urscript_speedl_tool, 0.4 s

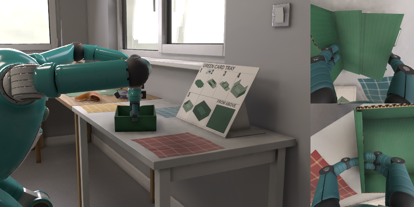R -86 327 1449, -1 100 4, -5 -4 100, 4, tips 0 -12 128, 12 9 129, -12 9 129. L -96 326 1732, 2 99 -16, -3 16 99, 112, tips 0 66 145, 12 -64 147, -12 -64 146. Base. Camera 365, 0 17 99, 100 1 0

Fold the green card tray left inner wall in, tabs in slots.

speedl(in_tool([0.000, 0.003, 0.004, 0.09, 0.00, 0.01]), a=5) # right
rq_move(255) # right
set_thumb([0.000, 0.000, 0.000]) # right
set_index([0.000, 0.000, 0.000]) # right
set_middle([0.000, 0.000, 0.000]) # right
speedl(in_tool([-0.002, 0.002, 0.001, -0.09, 0.00, 0.00]), a=5) # left
rq_move(29) # left
set_thumb([0.000, 0.000, 0.000]) # left
set_index([0.000, 0.000, 0.000]) # left
set_middle([0.000, 0.000, 0.000]) # left
set_base([0.000, 0.000, 0.000])
